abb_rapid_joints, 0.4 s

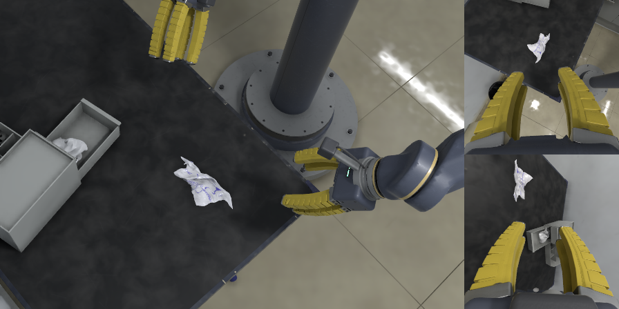R joints 48 23 -62 116 49 -90 3, 623 10 203, 67 37 -65, 71 -4 71, 61. L joints 97 56 -126 89 -50 42 -73, 633 330 175, 21 -61 -77, -88 -46 12, 61. Camera 1103 449 1115, -40 -22 -89, -68 73 12
T_ROB_R: MoveAbsJ [47.8,23.4,-61.6,115.8,48.9,-90.4,3.1], vmax, fine, tool0;
T_ROB_R: g_MoveTo 60.9;
T_ROB_L: MoveAbsJ [97.0,56.4,-126.2,88.6,-50.4,42.5,-73.4], vmax, fine, tool0;
T_ROB_L: g_MoveTo 61.0;

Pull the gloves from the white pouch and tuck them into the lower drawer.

Stop;
